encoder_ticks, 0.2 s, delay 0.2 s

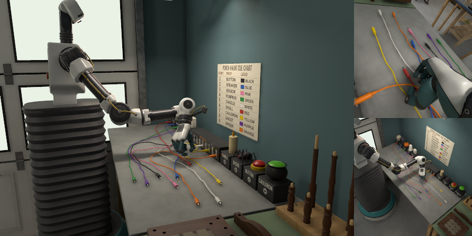R joints 31 25 64 -9 -108 138, 439 -541 35, 22 -15 -96, -85 -51 -12, 14, tips 18 26 106, 18 67 108, 6 43 74, -10 41 66, -21 39 60. Torso joints 327. Base. Camera -75 -1548 419, 41 89 -19, 91 -42 -2
2404,2334,2772,1947,821,3616,14,18,26,106,18,67,108,6,43,74,-10,41,66,-21,39,60,327,0,0,2048

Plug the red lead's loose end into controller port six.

2454,2332,2649,1888,853,3593,14,18,26,106,18,67,108,6,43,75,-10,40,65,-21,39,59,327,0,0,2048
